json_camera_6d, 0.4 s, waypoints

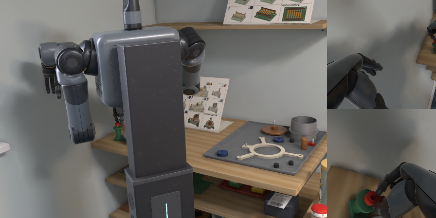R -231 65 2041, 6 96 28, -51 -21 83, 4, tips 17 31 123, 25 59 125, 6 45 64, -14 43 57. L -462 -69 1679, 7 96 28, 35 25 -91, 96, tips 17 13 122, 29 -106 123, 6 -107 125, -18 -107 121. Base. Camera 1530, -7 -96 -29
{"right": {"position": [-0.231, 0.065, 2.041], "rotation": [-0.858, 0.188, -0.478, -0.511, -0.210, 0.834], "gripper": 0.004, "thumb": [0.017, 0.031, 0.123], "index": [0.025, 0.059, 0.125], "middle": [0.006, 0.045, 0.064], "ring": [-0.014, 0.043, 0.057]}, "left": {"position": [-0.462, -0.069, 1.679], "rotation": [0.936, -0.159, 0.314, 0.345, 0.245, -0.906], "gripper": 0.096, "thumb": [0.017, 0.013, 0.122], "index": [0.029, -0.106, 0.123], "middle": [0.006, -0.107, 0.125], "ring": [-0.018, -0.107, 0.121]}, "base": [0.000, 0.000, 0.000]}

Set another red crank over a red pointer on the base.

{"right": {"position": [-0.231, 0.073, 2.043], "rotation": [-0.858, 0.189, -0.478, -0.511, -0.210, 0.833], "gripper": 0.000, "thumb": [0.019, 0.042, 0.120], "index": [0.024, 0.048, 0.121], "middle": [0.006, 0.045, 0.064], "ring": [-0.014, 0.043, 0.056]}, "left": {"position": [-0.462, -0.069, 1.679], "rotation": [0.936, -0.159, 0.314, 0.346, 0.246, -0.906], "gripper": 0.096, "thumb": [0.017, 0.013, 0.122], "index": [0.029, -0.106, 0.123], "middle": [0.006, -0.107, 0.125], "ring": [-0.018, -0.107, 0.121]}, "base": [0.000, 0.000, 0.000]}
